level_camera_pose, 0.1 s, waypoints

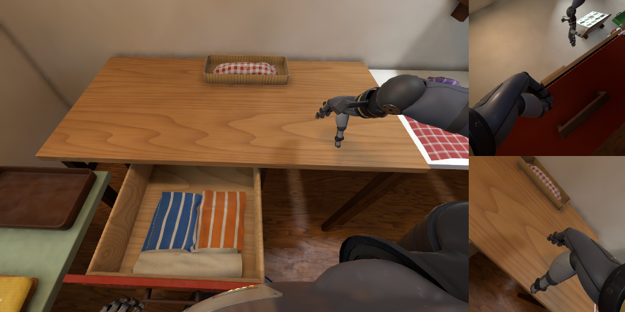R 279 437 418, 0 100 0, -19 0 98, 96, tips 15 -12 123, 21 106 124, 4 106 126, -13 107 122, -28 104 102. L -239 624 -12, 35 61 71, -28 79 -55, 0, tips 15 -43 124, 21 -53 125, 4 -51 125, -12 -51 121, -27 -53 109. Base. Head -18 54. Camera 1404, 0 81 59, 100 0 0
R570609355500600500481500598096t500500500i500500500m500500500r500500500l500500500 L440656247535561571472579445000t500500500i500500500m500500500r500500500l500500500 B500500500 E500500

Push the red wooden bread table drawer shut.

R569609355500600500481500598096t500500501i499500501m500499500 L440661249532557576478582448000t501496499i500503499m500501500 E502500
